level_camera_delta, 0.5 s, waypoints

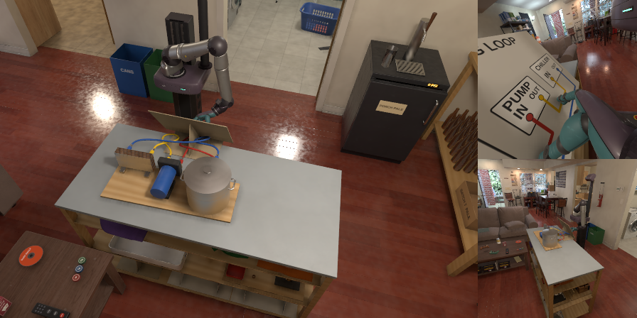R -175 1254 1327, -22 58 -78, -96 -1 27, 96, tips 15 -12 123, 24 106 124, 7 107 125, -10 40 66, -21 39 59. Base. Camera 1325, 3 75 66, 100 -4 0

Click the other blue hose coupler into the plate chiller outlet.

R501501484500502499500t501500500i500500500m499500500r500500500l500500500 B500500500
